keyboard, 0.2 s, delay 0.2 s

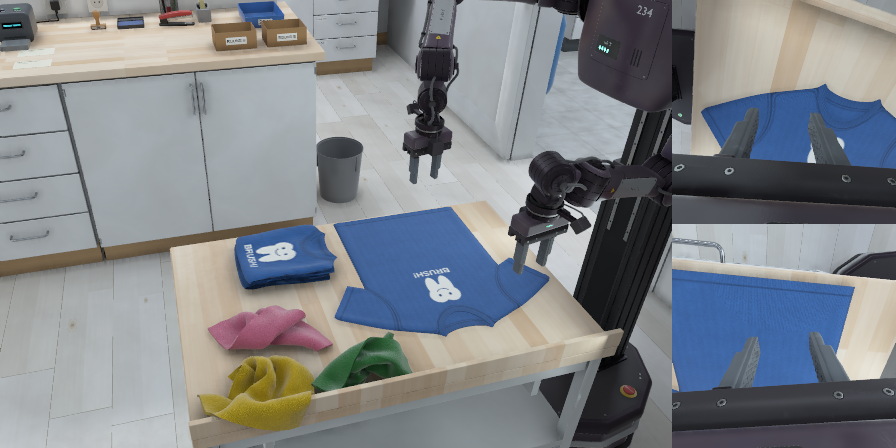R 230 770 1343, 0 100 0, 90 0 44, 50. L 405 771 994, 0 100 0, -89 0 -45, 50. Base. Camera 1713, 1 56 83, 100 -2 0

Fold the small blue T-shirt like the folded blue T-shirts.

B 11 24 -4.1
